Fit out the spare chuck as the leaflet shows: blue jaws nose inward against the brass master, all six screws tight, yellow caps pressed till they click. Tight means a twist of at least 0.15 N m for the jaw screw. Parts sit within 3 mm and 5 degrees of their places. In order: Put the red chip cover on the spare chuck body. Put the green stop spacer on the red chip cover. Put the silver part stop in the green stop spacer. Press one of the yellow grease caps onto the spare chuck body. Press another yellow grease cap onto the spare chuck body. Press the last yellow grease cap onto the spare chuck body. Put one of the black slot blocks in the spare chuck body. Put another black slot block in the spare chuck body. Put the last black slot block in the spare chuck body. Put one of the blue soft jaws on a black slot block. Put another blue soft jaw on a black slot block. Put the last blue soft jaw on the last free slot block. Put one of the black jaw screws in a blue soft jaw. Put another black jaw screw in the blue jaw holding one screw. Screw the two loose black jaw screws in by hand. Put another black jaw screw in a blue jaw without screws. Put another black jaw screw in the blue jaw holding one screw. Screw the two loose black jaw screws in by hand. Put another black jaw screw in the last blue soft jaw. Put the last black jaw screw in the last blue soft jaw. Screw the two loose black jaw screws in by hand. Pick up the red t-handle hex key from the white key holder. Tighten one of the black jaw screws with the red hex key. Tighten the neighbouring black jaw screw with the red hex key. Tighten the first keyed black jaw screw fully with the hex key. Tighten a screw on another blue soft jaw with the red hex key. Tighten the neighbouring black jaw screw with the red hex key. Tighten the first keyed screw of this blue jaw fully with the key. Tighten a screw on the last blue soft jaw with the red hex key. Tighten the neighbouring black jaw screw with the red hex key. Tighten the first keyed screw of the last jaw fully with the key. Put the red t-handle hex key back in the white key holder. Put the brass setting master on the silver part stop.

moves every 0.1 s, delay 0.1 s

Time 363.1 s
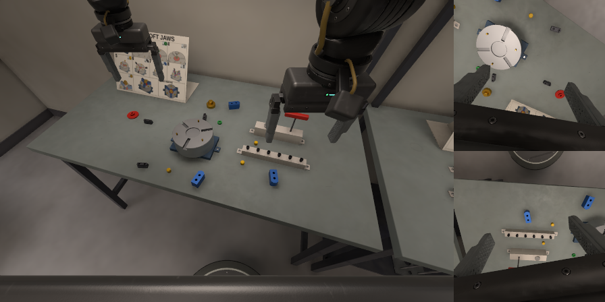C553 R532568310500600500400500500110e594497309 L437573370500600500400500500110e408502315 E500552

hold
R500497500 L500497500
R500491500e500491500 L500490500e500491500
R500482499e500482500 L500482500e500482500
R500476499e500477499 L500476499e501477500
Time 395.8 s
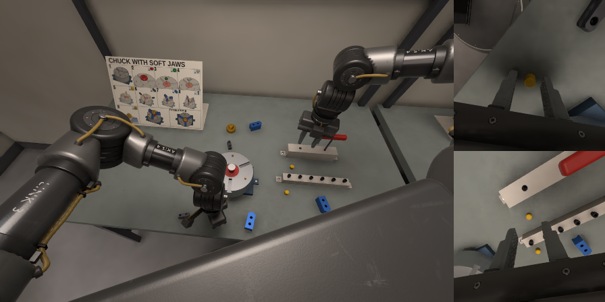C556 R570638353500600501593501464036e619543329 L486672297500600500458500591032e434575311 E483556

hold
hold
hold
L500498501
L499487504
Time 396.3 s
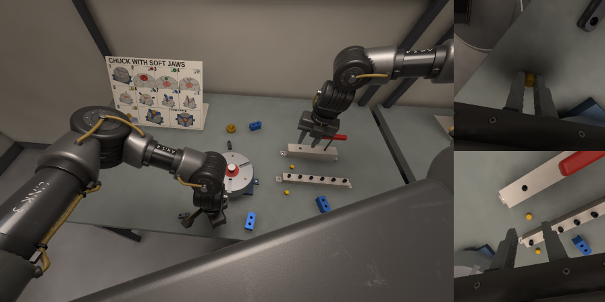C556 R570638353500600501593501464036e619543329 L486672297500600501458500591014e434574311 E483556

L498475508
L497466518
L496461528
L497459536
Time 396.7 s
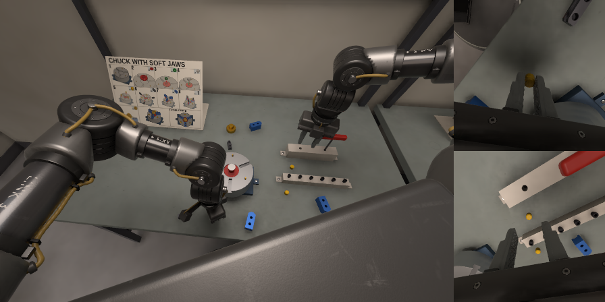C556 R570638353500600501593501464036e619543329 L485660303500600501458499591014e430564313 E483556

L499463539
L503469542
L505477542e508476502
L506489534e510487500
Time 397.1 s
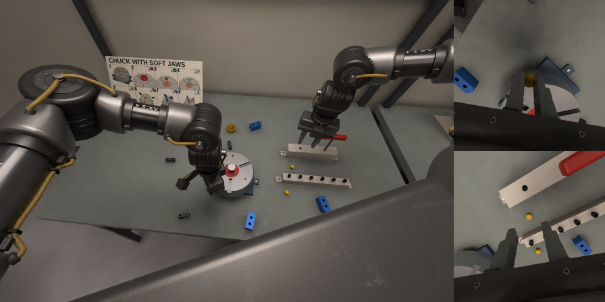C556 R570638353500600501593501464036e620543329 L485645319500600500458500591014e431552314 E483556

L504500522e508499501
L502504510e505503501
L500502503
hold
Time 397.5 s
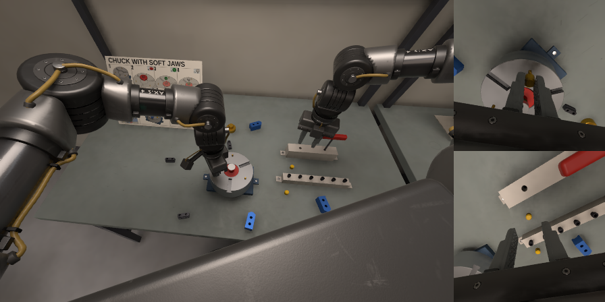C556 R570638353500600501593501464036e619543329 L487645328500600500458500591014e433551314 E483556

R500500499
L500501500
L500508500
L501515500
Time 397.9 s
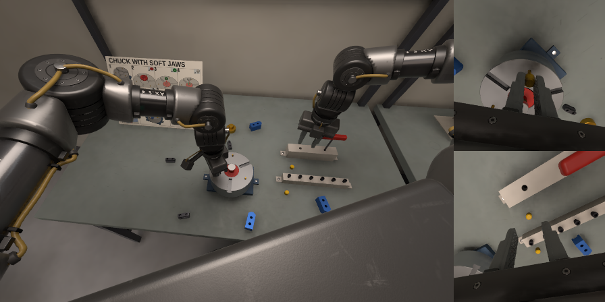C556 R570638353500600501593501464036e619543329 L487645328500600501458500591014e433552314 E483556

L501516500
L500513500
L499511499
L499510499
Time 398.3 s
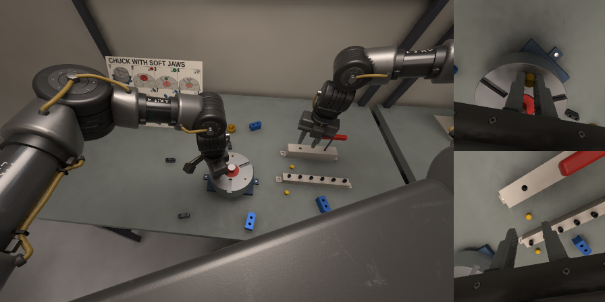C556 R570638353500600501593501464036e620543329 L487651328500600500458500591014e434556314 E483556

hold
hold
L499503499
L499499499
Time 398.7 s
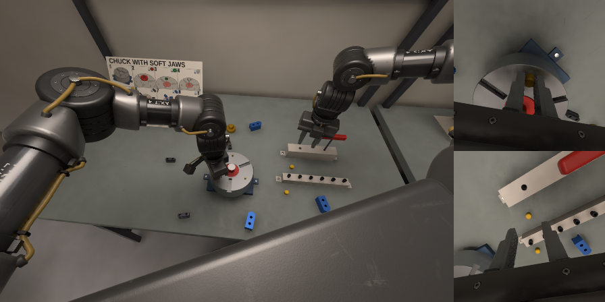C556 R570638353500600501593501464036e619543329 L487652328500600501458499591014e434556314 E483556

L499498499
hold
hold
R497512496 L500497499500500500516
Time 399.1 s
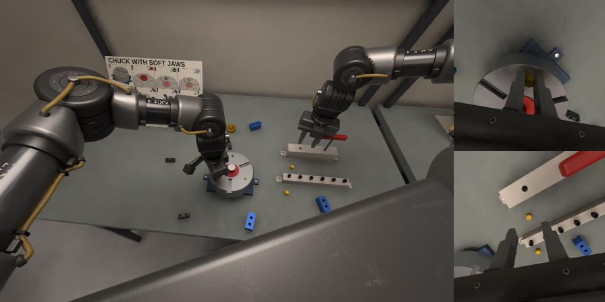C556 R570638353500600501593501464036e619543329 L487651328501600501458500591014e433556314 E483556

R494527492
R492541489
R491546487e488523510
R493541490e487521509
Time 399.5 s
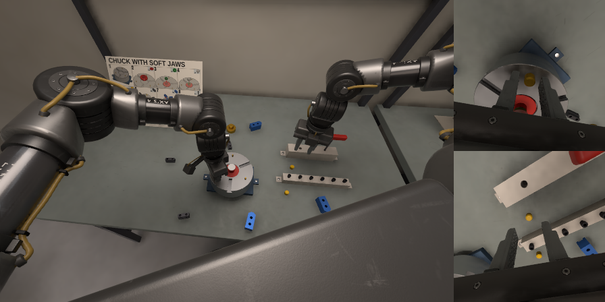C556 R567651350500600501593500464036e616551332 L487651328501600501458500591030e433556314 E483556

R495530494e491515506
R498516498e497509502
R499505499 L499498500
L496487501500501500500
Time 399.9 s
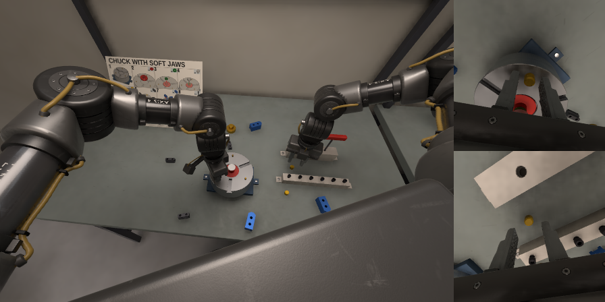C556 R566662348500600501593500464036e613556334 L487651328501600500458500591030e433556314 E483556

L489477504500502500500
L471480511500505500500
L453489518499508500500e464482497
L444494522499510500500e460485495
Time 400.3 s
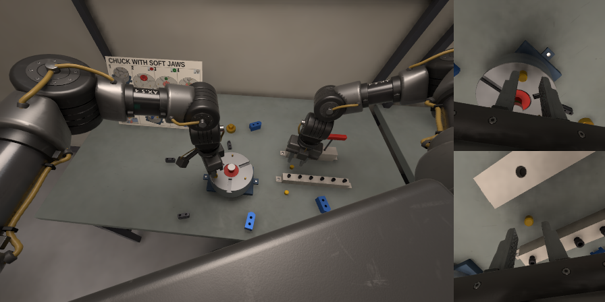C556 R565662348500600501593501464036e613556334 L478643331500600501463500593030e423548314 E483556

L443495522500511500500
L443495522500511500500
L444495522500510500500
L444494522500510500500
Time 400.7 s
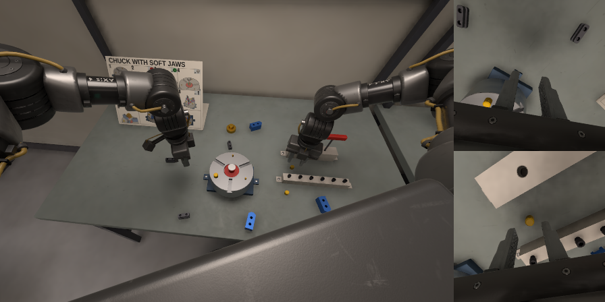C556 R566662348500600501593501464036e613556334 L455641341501600500478500598030e407544310 E483556

L444494522500510500500
L444494522500510501500e478489491
L448495521501510501500e482491492
L458495516501508500500e487494494
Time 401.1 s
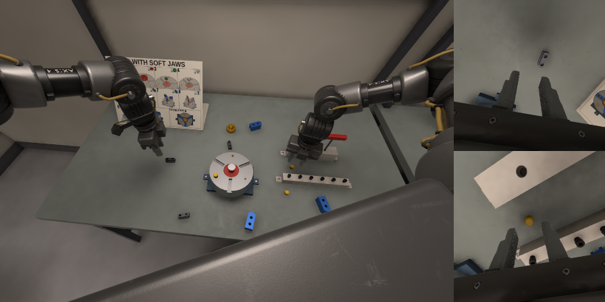C556 R566661348500600501593501464036e614556334 L431639350500600500493500600030e397541306 E483556

L470497511500505500500
L485498506
L495499502500501501500
hold
